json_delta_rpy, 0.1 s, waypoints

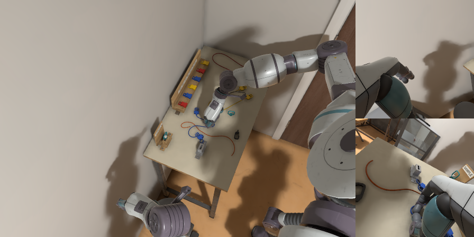R 543 -345 783, 2 0 -100, 28 96 0, 0, tips 24 49 134, 28 65 135, 9 54 86. L 551 241 1130, 0 0 -100, -100 0 0, 119, tips 21 14 152, 30 -130 154, 6 -130 154. Base. Camera 314 372 2130, 26 -43 -87, -90 -44 -5

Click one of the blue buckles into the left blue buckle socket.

{"right": {"position": {"x": -11.8, "y": 5.1, "z": -2.0}, "rotation": {"roll": 0.2, "pitch": 0.1, "yaw": 0.0}, "thumb": {"thumb_x": 0.9, "thumb_y": 6.6, "thumb_z": -3.7}, "index": {"index_x": 0.9, "index_y": -5.1, "index_z": -2.7}, "middle": {"middle_x": 0.0, "middle_y": 0.1, "middle_z": -2.8}}, "left": {"position": {"x": 0.0, "y": 0.1, "z": -0.1}}, "base": {"forward": 0.1, "left": -0.1, "turn_left": 0.0}}
